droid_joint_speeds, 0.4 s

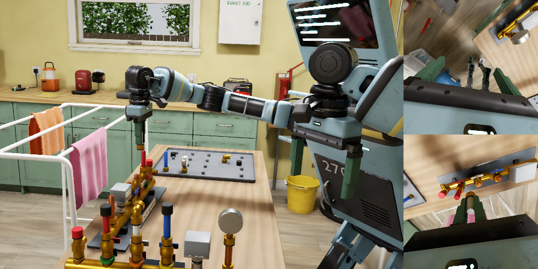R joints 128 52 -81 65 -92 107 -125, 585 -459 238, 0 -1 -100, 66 75 0, 15. L joints 133 39 -72 96 -74 115 -118, 487 210 323, 0 0 -100, 0 -100 0, 110. Torso joints 384. Base. Camera 984 629 556, -49 -84 -25, -87 50 4

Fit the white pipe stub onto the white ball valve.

[-0.26, -0.09, -0.03, -0.02, -0.04, -0.29, -0.04, 0.94, 0.00, 0.00, 0.00, 0.00, 0.00, 0.00, 0.00, 0.00, 0.000, 0.000, 0.000, 0.000]
